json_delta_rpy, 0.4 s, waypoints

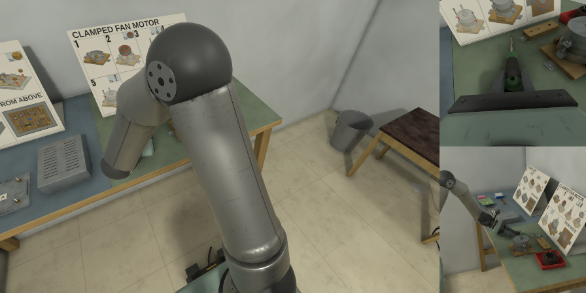R 580 91 18, 80 -35 -49, -40 -91 0, 31. Base. Camera 2 112 540, 59 -33 -74, -48 -88 0

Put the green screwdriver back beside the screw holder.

{"arm": {"position": {"x": 0.0, "y": 0.0, "z": -1.0}, "rotation": {"roll": 0.3, "pitch": 0.7, "yaw": -0.1}, "grip": 0.42}, "base": {"forward": 0.6, "left": 0.0, "turn_left": 0.0}}
